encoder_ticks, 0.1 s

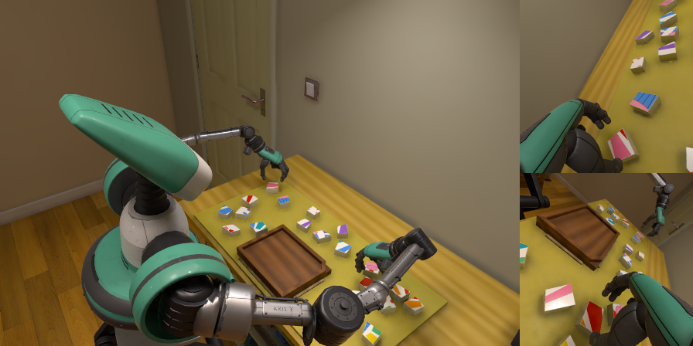R joints 78 28 -70 50 108 -85 -84, 579 -146 76, 0 0 -100, -21 98 0, 58, tips 15 10 124, 24 83 126, 6 83 125, -10 40 66, -21 39 59. L joints 61 70 -59 75 102 -55 -37, 555 433 79, 1 -1 -100, -85 53 -1, 56, tips 15 -12 124, 24 -82 125, 6 -82 125, -10 -40 66, -21 -39 60. Torso joints 284. Base. Camera -35 -703 947, 35 76 -55, 90 -43 -2
2936,2362,1249,2618,3276,1087,1088,58,15,10,124,24,83,126,6,83,125,-10,40,66,-21,39,59,2748,2848,1372,2906,3208,1427,1623,56,15,-12,124,24,-82,125,6,-82,125,-10,-40,66,-21,-39,60,284,0,0,2048

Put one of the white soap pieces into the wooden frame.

2927,2356,1249,2604,3273,1091,1075,57,15,10,124,24,84,126,7,83,125,-10,40,66,-21,39,60,2748,2848,1372,2906,3207,1427,1624,56,15,-12,124,24,-83,125,6,-82,125,-10,-40,66,-21,-39,60,284,0,0,2048
